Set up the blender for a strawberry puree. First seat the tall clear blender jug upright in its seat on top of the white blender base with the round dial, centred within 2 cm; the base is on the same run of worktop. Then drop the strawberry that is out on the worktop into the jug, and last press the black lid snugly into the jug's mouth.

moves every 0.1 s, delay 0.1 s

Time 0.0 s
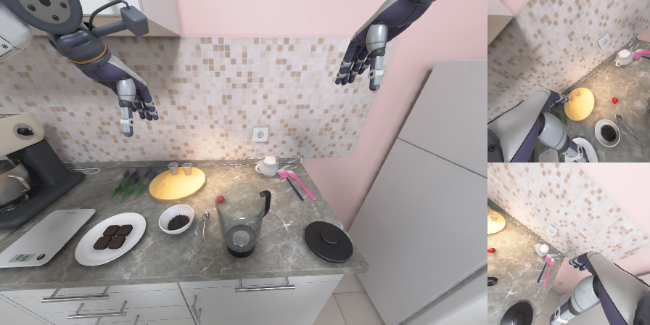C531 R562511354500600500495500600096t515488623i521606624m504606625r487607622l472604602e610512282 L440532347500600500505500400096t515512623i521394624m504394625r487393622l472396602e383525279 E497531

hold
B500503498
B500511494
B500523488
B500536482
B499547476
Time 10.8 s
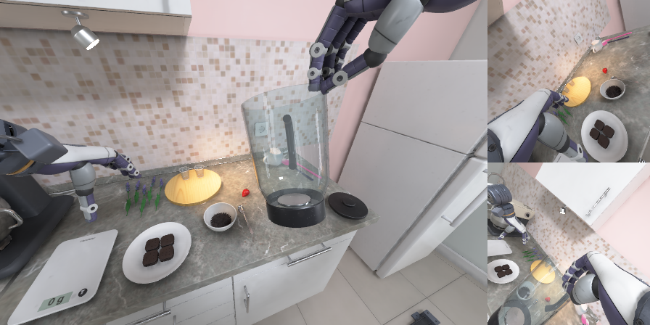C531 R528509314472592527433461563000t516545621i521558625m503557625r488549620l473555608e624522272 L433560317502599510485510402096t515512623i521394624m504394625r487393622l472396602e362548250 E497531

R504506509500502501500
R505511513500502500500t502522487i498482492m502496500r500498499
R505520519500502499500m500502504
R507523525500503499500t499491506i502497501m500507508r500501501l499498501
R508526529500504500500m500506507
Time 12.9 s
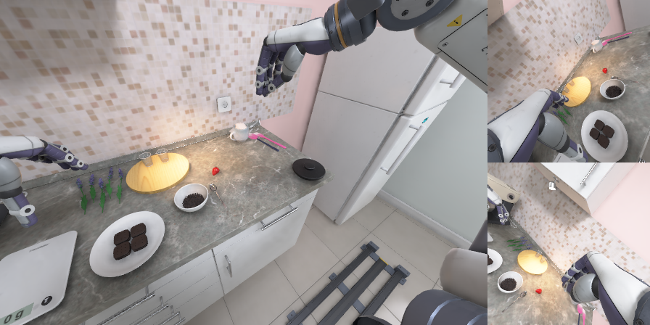C541 R504526343467592522423461550000t516546622i522556626m504547624r488551621l472553609e611530308 L412557296499599510513510401096t515512623i521394624m504394625r487393622l472396602e362545212 E482541

E365582
R500500500i500497499 E387569
E420548
hold
Rt498499500
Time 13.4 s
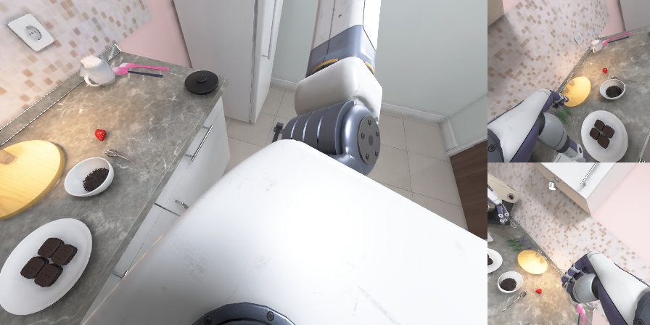C563 R435519326461592497408461492000t516546622i522556626m504547624r488551621l472553609e541523364 L391550232493599507571510430096t515512623i521394624m504394625r487393622l472396602e402538135 E444564

hold
hold
hold
hold
hold
R505501509499506496500t498495501i500501500m499506502r499504501l499504501
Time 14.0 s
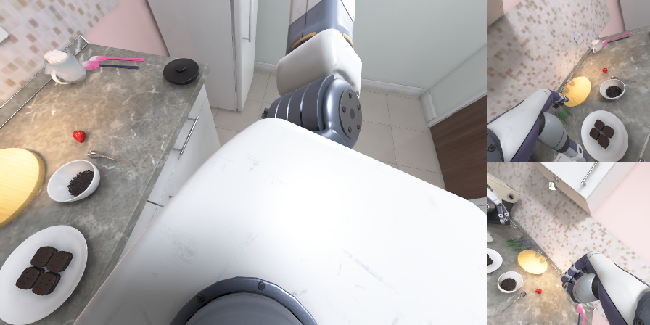C566 R428519321461592494409461486000t516546622i522555626m504547624r488551621l472553609e531522367 L391550225492599507575510435096t515512623i521394624m504394625r487393622l472396602e409538129 E440566

R510503518498512492500t498475505i500519503m499522505r498518505l496518503
R514503524497515490500t498451503i501536502m499548504r499541503l497538499
R514503525497516490500t500448498i499545497m500546500r500543500l501544492
R513503524498516490500i499532495r502530497l503530491
R513504524498515490500t500484496m501516496r501516497l503515493
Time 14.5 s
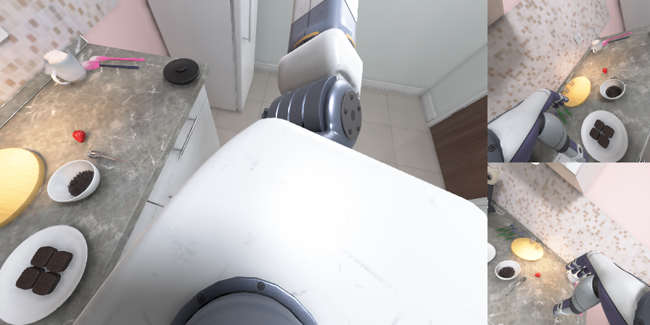C566 R434520331473596497404473507086t515496625i522597627m503595628r487594625l470595607e533521366 L391549225492599507575510435096t515512623i521394624m504394625r487393622l472396602e409538129 E440566

R513503524498515490500t500495499r501510497
R513503524498515490500t500499500r500506498l501502499e502493497
R513504524498516489500e501492497
R513504524498516489500e500493497
R513504524498516490500t500501500
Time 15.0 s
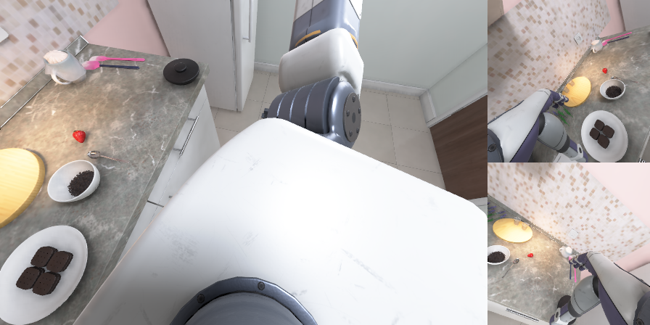C566 R440522342488599499405489531096t515487623i522606624m504606625r488607621l472604602e534519365 L391550225492599507575510435096t515512623i521394624m504394625r487393622l472396602e409538129 E440566

R513504525498515490500
R513504525498515490500i499499500
R512504523498514490500
R508502515499509493500
hold
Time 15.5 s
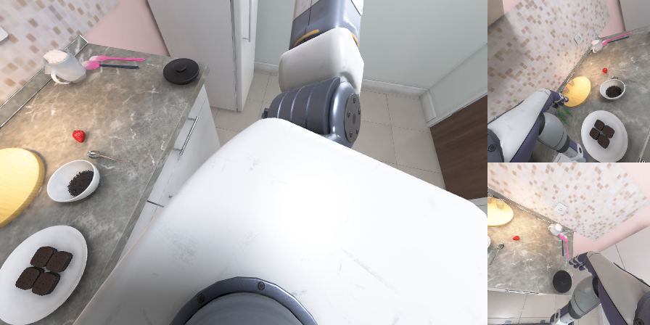C566 R448524355506600495417508556096t515488623i521605624m504606625r488607621l472604602e533517365 L391549225492599507575510435096t515512623i521394624m504394625r487393622l472396602e409538129 E440566

R500500500500501500500
R500500499
hold
hold
hold
hold
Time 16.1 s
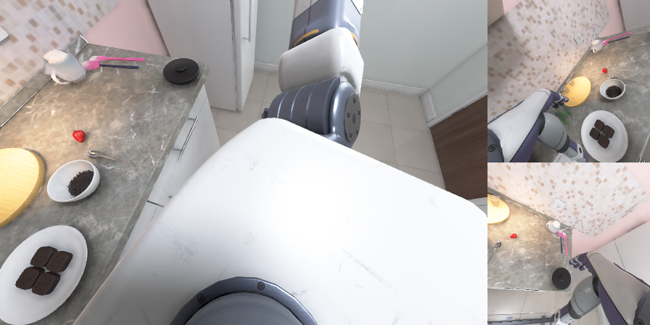C566 R448524355507600495419509557096t515488623i521605624m504606625r488607621l472604602e533517364 L391549225492599507575510435096t515512623i521394624m504394625r487393622l472396602e409538129 E440566

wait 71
R502522506500501496500t500518501i500483501m500487500r500488500l500491504
R506544512501502492500
R509559516501502490500t500515501i500486500m500488500r500488500l500493503e511522507
R510558515501502491500t500512500i500488500m500488500r500488500l501492503e512519505
R511559511501502491500t500508500i500494500m500488500r500488500l501487503
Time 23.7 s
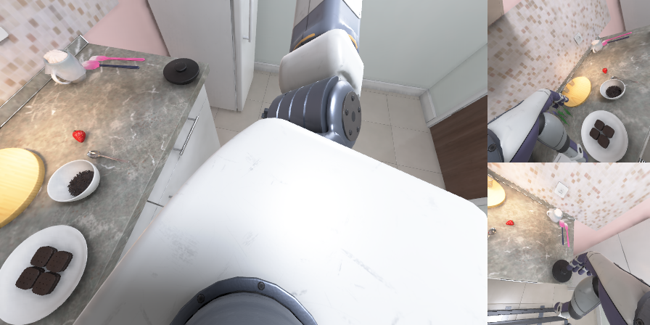C566 R451541360517599496421516559069t515506624i521587625m504592625r488593622l472595607e535522366 L391549225492599507575510435096t515512623i521394624m504394625r487393622l472396602e410538129 E440566

R512558508501502490500t500506500i500494500m500489500r500489500
R514557506501503490500t501505500m500501500l500493501
R515558505501503490500t501515499i500492500m500500499
R517557503501502490500t500503500i500498500m500498500
R518558500501502490500t500509499i500494500m500492500e505513501
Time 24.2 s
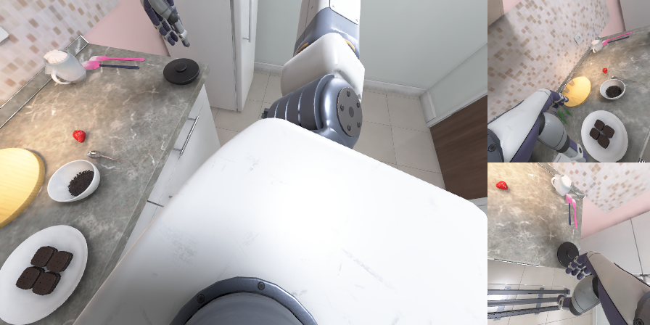C566 R458569364533594497427528563044t516521624i521577625m504583625r488580622l473582610e540532369 L391550225492599507575510435096t515512623i521394624m504394625r487393622l472396602e409538129 E440566

R519556498501503490500t500492501i500503501m500497501
R521556495501503490500i500503500
R522555493501502490500m500502500
R523554491501502490500
R525554489501503490500
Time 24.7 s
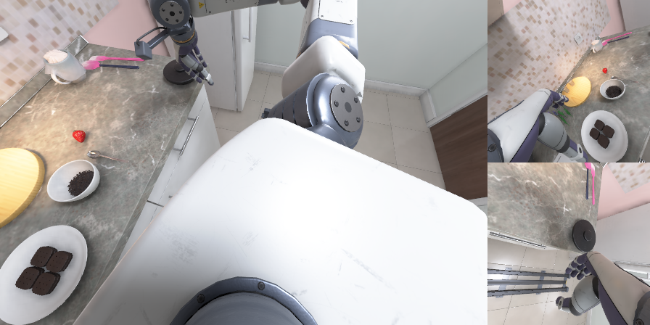C566 R469597362549587496436539566050t515515625i521579625m504579625r488580622l473582610e542539369 L391549225492599507575510435096t515512623i521394624m504394625r487393622l472396602e409538129 E440566

R526553487501503490500
R526550485501502490500e492509502
R527550483501502490500e490510503
R528548481501502491500e491515503
R530548478501502491500
